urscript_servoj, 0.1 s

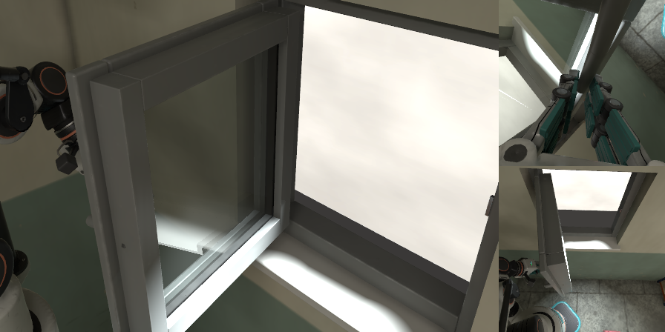R joints -65 -32 114 -31 80 -4, 264 198 1472, 54 -5 -84, -80 30 -53, 16. Torso joints 476. Camera 488 -593 2016, -2 86 -51, 100 2 0
servoj([-1.1381, -0.5551, 1.9823, -0.5456, 1.3926, -0.0661])
rq_move(220)
set_torso([0.476])

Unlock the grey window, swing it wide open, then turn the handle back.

servoj([-1.1401, -0.4660, 2.0999, -0.5276, 1.4824, -0.2108])
rq_move(255)
